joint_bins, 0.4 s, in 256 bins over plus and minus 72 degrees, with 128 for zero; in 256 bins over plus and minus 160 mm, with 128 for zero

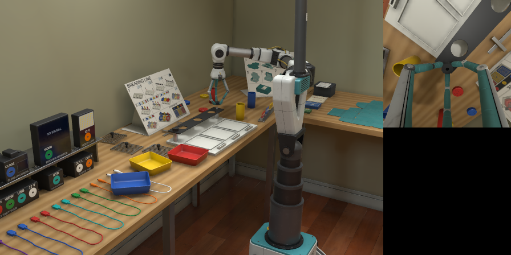R joints 93 56 -83 92 -90 97 -151, 551 -271 963, 0 0 -100, 99 13 0, 25, tips 0 -18 198, 17 10 199, -17 10 199. Torso joints 321. Base. Camera -685 2014 1794, 49 -80 -35, -85 -53 0

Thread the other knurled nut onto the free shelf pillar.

127 128 128 128 128 127 128 15 128 128 128 128 128 128 127 128 129 128 128 128 128
